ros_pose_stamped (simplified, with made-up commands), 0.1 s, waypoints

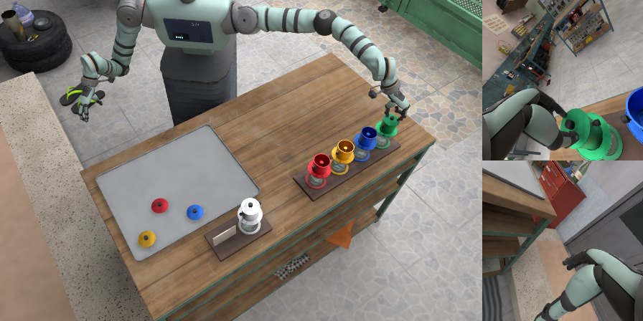R 425 -366 794, 0 0 -100, 94 -33 0, 81, tips 13 -10 103, 18 89 104, 3 90 105. L 430 806 924, 0 0 -100, -36 -93 0, 17, tips 12 -19 104, 13 -60 106, 5 -36 61. Base. Camera 1401 357 1961, -57 -6 -82, -12 99 0
right_pose: {position: {x: 0.4248, y: -0.3663, z: 0.7944}, orientation: {x: -0.816, y: -0.578, z: 0.000, w: 0.001}}
right_gripper: {position: 0.0806}
right_thumb: {thumb_x: 0.0126, thumb_y: -0.0104, thumb_z: 0.1033}
right_index: {index_x: 0.0178, index_y: 0.0890, index_z: 0.1043}
right_middle: {middle_x: 0.0034, middle_y: 0.0896, middle_z: 0.1053}
left_pose: {position: {x: 0.4298, y: 0.8058, z: 0.9239}, orientation: {x: 0.983, y: -0.186, z: 0.001, w: 0.000}}
left_gripper: {position: 0.0168}
left_thumb: {thumb_x: 0.0123, thumb_y: -0.0188, thumb_z: 0.1043}
left_index: {index_x: 0.0127, index_y: -0.0598, index_z: 0.1056}
left_middle: {middle_x: 0.0051, middle_y: -0.0365, middle_z: 0.0609}
base: {forward: 0.0000, left: 0.0000, turn_left: 0.000}

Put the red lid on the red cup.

right_pose: {position: {x: 0.4249, y: -0.3672, z: 0.7941}, orientation: {x: -0.816, y: -0.578, z: -0.001, w: 0.001}}
left_pose: {position: {x: 0.4293, y: 0.8062, z: 0.9238}, orientation: {x: 0.982, y: -0.189, z: 0.001, w: 0.001}}
left_gripper: {position: 0.0160}
left_thumb: {thumb_x: 0.0124, thumb_y: -0.0187, thumb_z: 0.1043}
left_index: {index_x: 0.0123, index_y: -0.0602, index_z: 0.1048}
left_middle: {middle_x: 0.0051, middle_y: -0.0366, middle_z: 0.0614}
base: {forward: -0.0005, left: 0.0006, turn_left: 0.000}
